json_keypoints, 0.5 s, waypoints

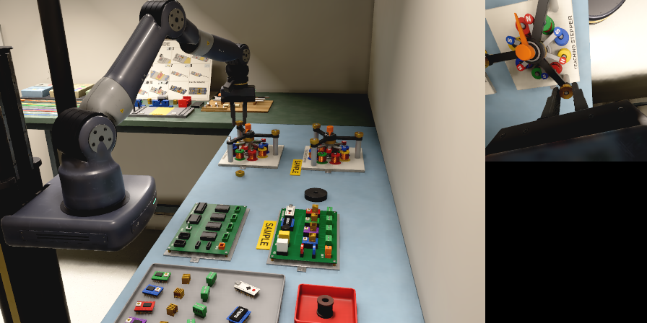R 342 522 94, 0 0 -100, -100 -8 0, 25. Base. Camera 570 -952 540, -14 92 -37, 99 14 -3
{"arm": {"points": [341.6, 522.9, 213.9, 364.1, 524.3, 93.9, 319.7, 520.6, 93.8]}, "base": [0.0, 0.0, 0.000]}

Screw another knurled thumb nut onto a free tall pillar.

{"arm": {"points": [341.1, 522.5, 216.0, 368.2, 527.8, 96.1, 314.7, 517.2, 95.9]}, "base": [0.2, -0.2, 0.000]}
